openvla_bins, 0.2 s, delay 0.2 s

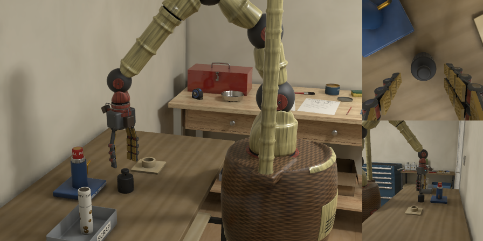R -200 133 1692, 1 95 32, 65 -25 72, 73. Camera 1628, 0 -95 -31

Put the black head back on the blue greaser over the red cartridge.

129 155 136 128 128 128 140
